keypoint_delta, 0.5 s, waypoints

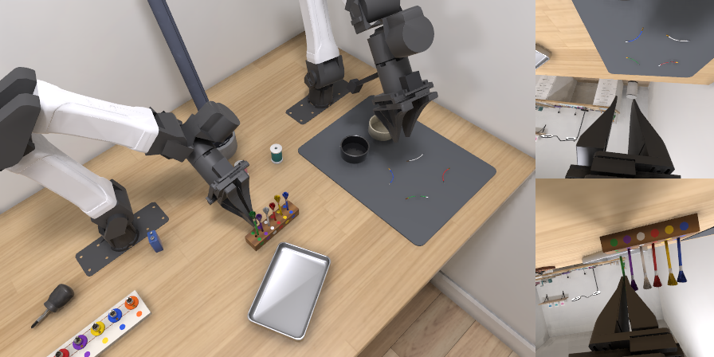R -86 690 417, 63 40 -67, 74 -2 68, 3. L 213 617 557, 30 74 -60, 90 -1 43, 24. Camera 761, -6 80 60, 100 8 0

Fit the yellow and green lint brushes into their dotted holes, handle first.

R498500497499508505493508499 L500500500496501498504501502
